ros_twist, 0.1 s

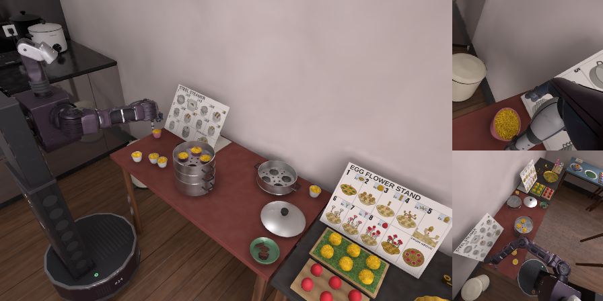R 588 38 93, 0 -1 -100, 87 50 0, 77, tips 12 -6 105, 20 81 107, 5 85 106, -8 34 56, -18 32 50. Base. Camera -273 -1213 1044, 62 49 -61, 65 -76 4

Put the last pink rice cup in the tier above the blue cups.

twist: {linear: {x: -0.002, y: 0.001, z: -0.107}, angular: {x: 0.00, y: 0.00, z: 0.00}}
gripper: {position: 0.069}
thumb: {thumb_x: 0.000, thumb_y: 0.000, thumb_z: 0.000}
index: {index_x: 0.000, index_y: -0.039, index_z: 0.000}
middle: {middle_x: 0.000, middle_y: 0.000, middle_z: 0.000}
ring: {ring_x: 0.000, ring_y: 0.000, ring_z: 0.000}
little: {little_x: 0.000, little_y: 0.000, little_z: 0.000}
cmd_vel: {linear: {x: 0.000, y: 0.000}, angular: {z: 0.00}}
